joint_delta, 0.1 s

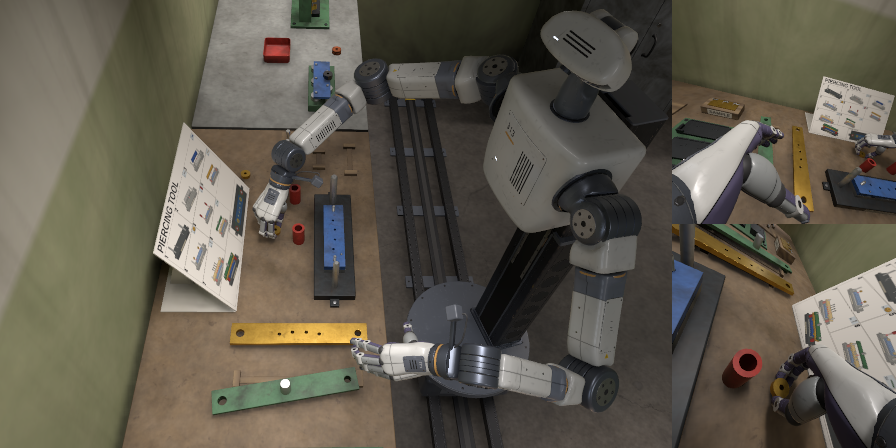R joints 62 42 -81 70 89 -39 -25, 647 -228 21, 0 -1 -100, 71 70 0, 20, tips 15 30 124, 24 66 125, 5 64 125, -10 40 61, -21 40 55. L joints 9 39 9 115 72 -70 38, 519 252 229, 7 -77 -64, -100 -9 0, 96, tips 15 12 123, 21 -106 124, 4 -106 125, -13 -107 122, -28 -104 102. Torso joints 733. Base. Camera 788 676 1219, -21 -58 -79, -96 28 4

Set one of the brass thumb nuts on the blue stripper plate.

R512509503518494487515485t502526491i498485496m500487495r500500497l500500499 B500500500
